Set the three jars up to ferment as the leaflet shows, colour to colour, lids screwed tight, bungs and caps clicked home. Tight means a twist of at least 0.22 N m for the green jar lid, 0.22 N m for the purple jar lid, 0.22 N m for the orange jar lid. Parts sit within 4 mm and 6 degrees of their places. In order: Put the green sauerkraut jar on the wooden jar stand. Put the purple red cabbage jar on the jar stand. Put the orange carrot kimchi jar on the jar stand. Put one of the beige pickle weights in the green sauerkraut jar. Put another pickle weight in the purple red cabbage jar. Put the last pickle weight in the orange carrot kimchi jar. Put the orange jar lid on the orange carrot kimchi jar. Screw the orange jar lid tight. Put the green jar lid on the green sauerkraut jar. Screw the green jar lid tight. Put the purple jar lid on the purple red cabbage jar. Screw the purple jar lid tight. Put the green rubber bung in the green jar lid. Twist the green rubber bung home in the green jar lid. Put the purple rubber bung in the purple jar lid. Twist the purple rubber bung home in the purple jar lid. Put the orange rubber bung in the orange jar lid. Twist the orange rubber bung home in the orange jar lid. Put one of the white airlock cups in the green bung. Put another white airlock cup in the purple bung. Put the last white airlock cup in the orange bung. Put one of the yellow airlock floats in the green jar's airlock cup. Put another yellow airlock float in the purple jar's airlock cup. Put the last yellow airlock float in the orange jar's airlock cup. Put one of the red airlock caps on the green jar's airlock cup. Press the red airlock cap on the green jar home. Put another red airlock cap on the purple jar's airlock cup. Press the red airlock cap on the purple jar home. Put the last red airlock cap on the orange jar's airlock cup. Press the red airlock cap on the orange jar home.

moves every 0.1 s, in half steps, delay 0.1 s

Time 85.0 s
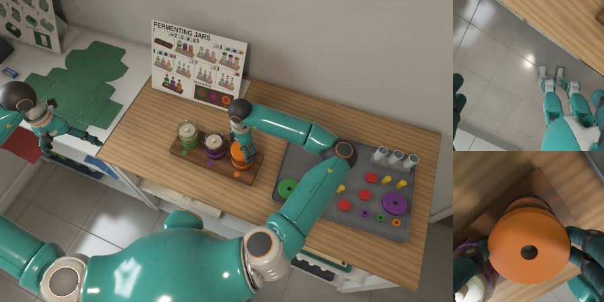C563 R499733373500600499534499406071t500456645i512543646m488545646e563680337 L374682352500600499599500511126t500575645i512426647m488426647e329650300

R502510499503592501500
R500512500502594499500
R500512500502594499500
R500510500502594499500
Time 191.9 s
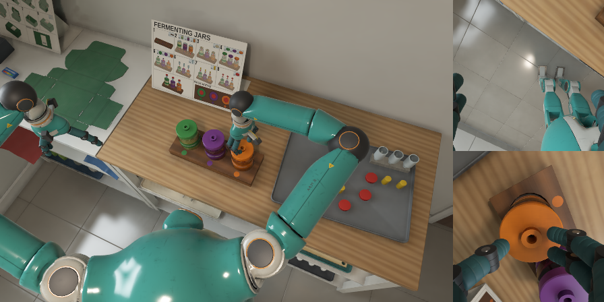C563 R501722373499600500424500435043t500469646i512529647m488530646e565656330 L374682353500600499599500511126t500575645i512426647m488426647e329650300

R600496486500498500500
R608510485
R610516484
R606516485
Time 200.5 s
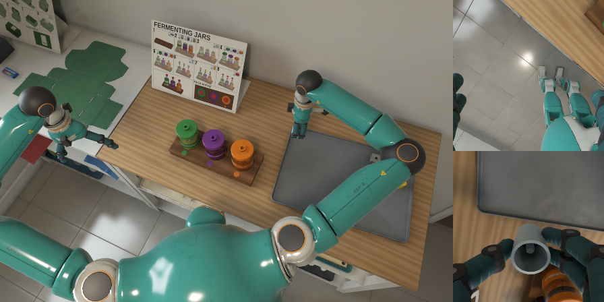C563 R541717385500600500490500400025t500479645i512521646m488521646e589661331 L386682348500600499598500519126t500575645i512426647m488426647e346649292

R389486517500478500500e436494567
R390486514501478502500e430492563
R390486514501478502500e426494558
R392484515500478500500
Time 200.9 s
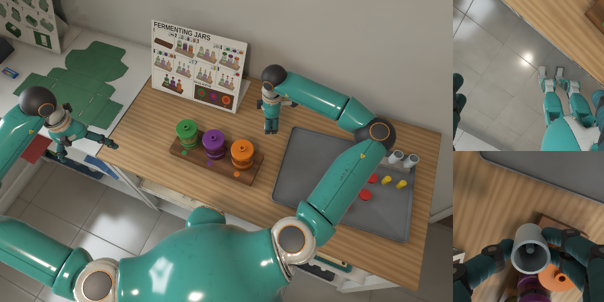C563 R517715388500600500507500400025t500479645i512521646m488521646e574660345 L386682348500600499598500519126t500575645i512426647m488426647e346650292

R391486516500478500500
R390490514500478500500
R388486515501478502500
R389486517501478502500
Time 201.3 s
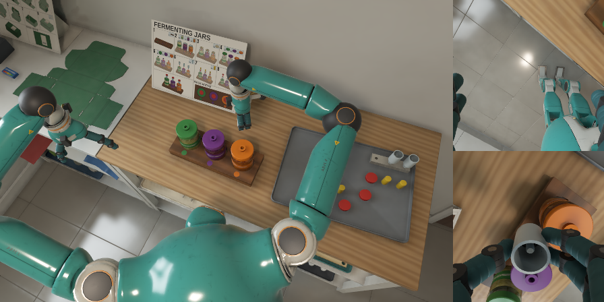C563 R493712391500600499523499403025t500479645i512521646m488521646e555660355 L386682348500600499598500519126t500575645i512426647m488426647e346649292

R389486517503478501500
R390486514502478499500
R390486514500478500500
R391486516501478502500
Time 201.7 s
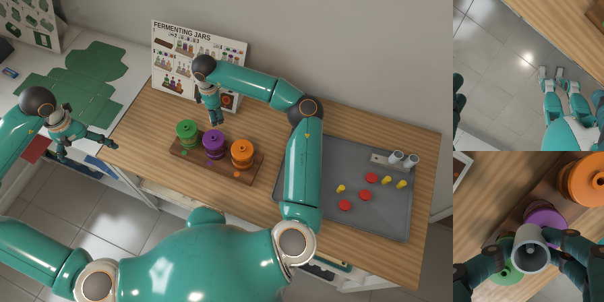C563 R469708395500600499539499408025t500479645i512521646m488521646e531660360 L386682348500600499598500519126t500575645i512426647m488426647e346649292

R399488515503480501500
R414492511503484501500
R443504507503490501500
R472516504
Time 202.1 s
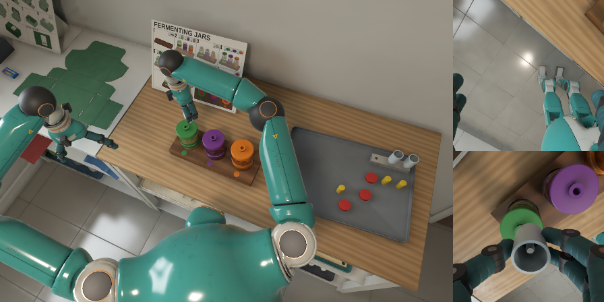C563 R449707398500600499551500414025t500479645i512521646m488521646e510660358 L386682348500600499598500519126t500575645i512426647m488426647e346649292

R491514504500498500500
hold
hold
hold
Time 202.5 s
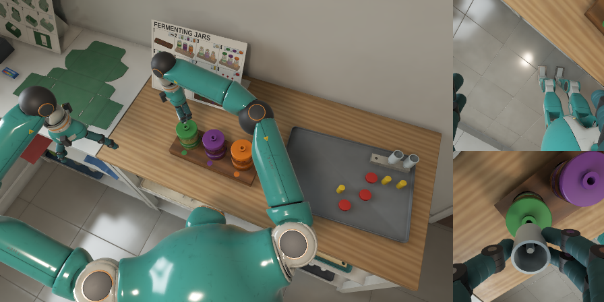C563 R447709398500600499552499415025t500479645i512521646m488521646e509661358 L386682348500600499598500519126t500575645i512426647m488426647e346649292

R497504499
R495508498
R497516497
R499522498
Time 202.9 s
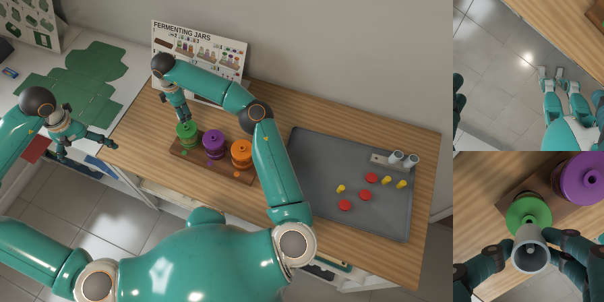C563 R446710398500600500552500415025t500479645i512521646m488521646e508662358 L386682348500600499598500519126t500575645i512426647m488426647e346649292

R500522500
R500518500
R500518500
R500520500
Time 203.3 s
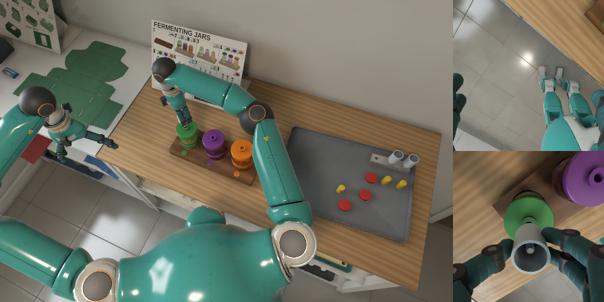C563 R446714398500600500552500415025t500479645i512521646m488521646e509664359 L386682348500600499598500519126t500575645i512426647m488426647e346649292

R500522500
R500520500i500489496
R500512500
hold
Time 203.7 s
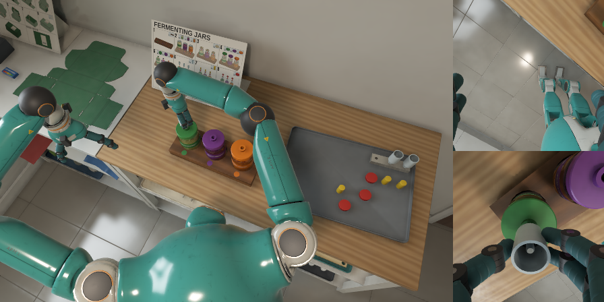C563 R446718398500600500552500415025t500478645i512521646m488520646e510666359 L386682348500600499598500519126t500575645i512426647m488426647e346649292

Rt500515494
Rt500516494i500488496m500487496
Rt500512496i500491497m500490497
Rt500504499i500497499m500497499
Rt500499500i500501500m500501500
Rt500498500i500502500m500502500
Rt500497500i500503500m500503500
Rt500496500i500504500m500504500
Rt500494500i500506500m500506500
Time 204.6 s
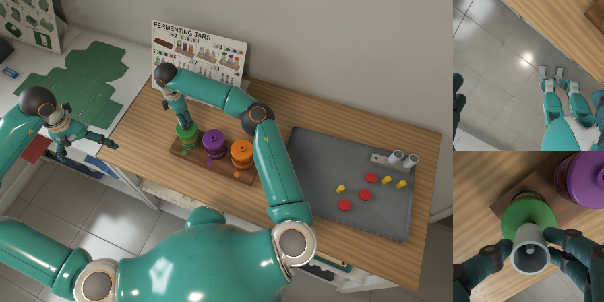C563 R446719398500600500552500415031t500475645i512524646m488523647e510666359 L386682348500600499598500519126t500575645i512426647m488426647e346650292

Rt500496500i500504500
Rm500503500
hold
R500496500
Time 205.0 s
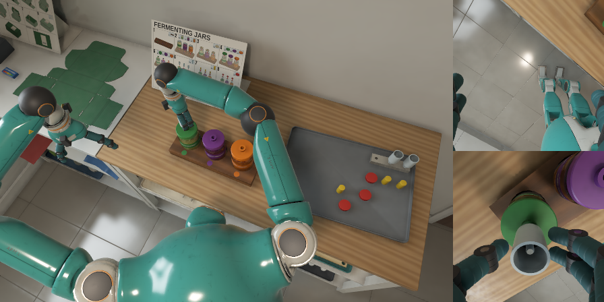C563 R446719398500600500552500415040t500471645i512528646m488528647e510666359 L386682348500600499598500519126t500575645i512426647m488426647e346649292

R500480500
R503458501t500497500i500503500m500503500
R520440497502504499500
R544436492500506500500
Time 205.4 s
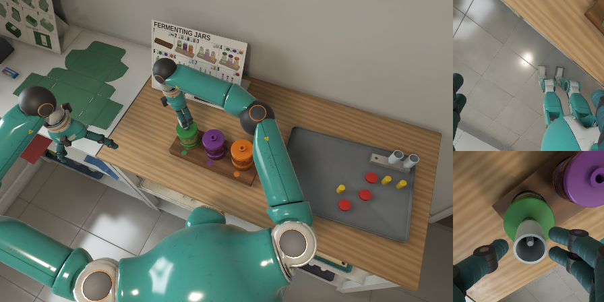C563 R448711398500600500551500414044t500469645i512530646m488530647e511662359 L386682348500600499598500519126t500575645i512426647m488426647e346649292

R575464489500508500500m500501500
R599498486500508500500
R611518483498508501500
R611516481498510501500e617498494
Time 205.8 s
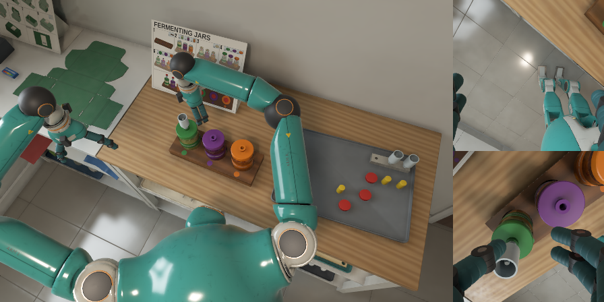C563 R467708395500600501546501411046t500468645i512531646m488531647e532659360 L386682348500600499598500519126t500575645i512426647m488426647e346650292

R610516480497510499500
R608516480499510498500
R609516482500508500500
R609516484498508501500
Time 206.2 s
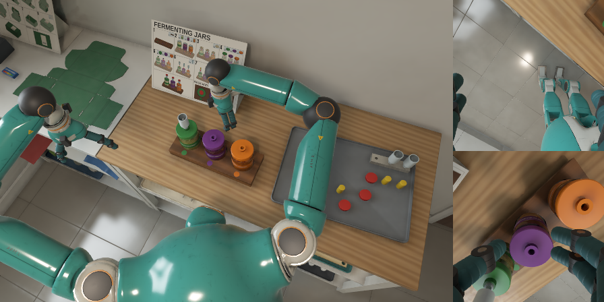C563 R490711390500600501540501408046t500468645i512531646m488531647e556660355 L386682348500600499598500519126t500575645i512426647m488426647e346650292

R609516484497510499500
R607516483497510499500
R609516482498508501500
R609516482500508500500
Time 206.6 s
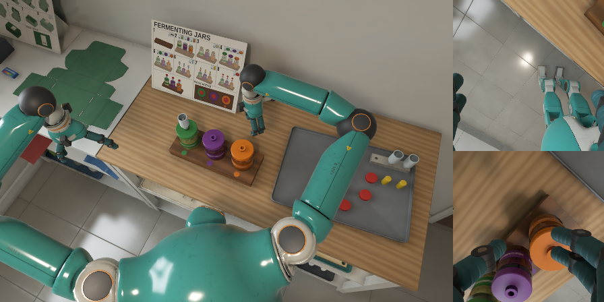C563 R514714386499600500533500406046t500468645i512531646m488531647e576662345 L386682348500600499598500519126t500575645i512426647m488426647e346650292

R609516482499510498500e570498437
R609518482499510498500e564496433
R607516483498508501500e559498430
R607518483498508501500
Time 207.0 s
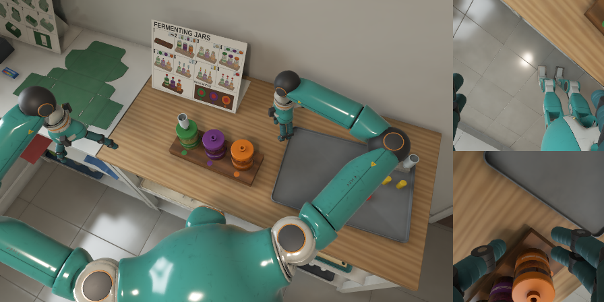C563 R537718382500600500527500404046t500468645i512531646m488531647e590661330 L386682348500600499598500519126t500575645i512426647m488426647e346649292

R607516483500510500500
R609516482500510500500
R609516482500510500500
R609516482499510498500
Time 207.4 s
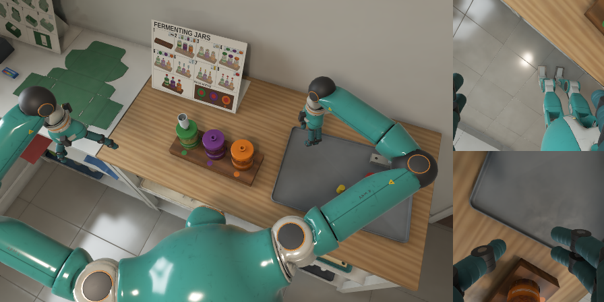C563 R561722378499600500520500402046t500468645i512531646m488531647e599661315 L386682348500600499598500519126t500575645i512426647m488426647e346649292

R607516483500508500500
R609518484500508500500
R609518484500510500500
R609516482499510498500
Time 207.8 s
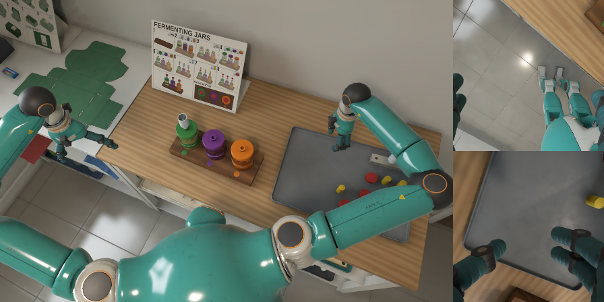C563 R584725375499600500513500401046t500468645i512531646m488531647e603660303 L386682348500600499598500519126t500575645i512426647m488426647e346649292

R607516483499510498500
R609516482500510500500
R609516484502508499500
R609516484502508499500
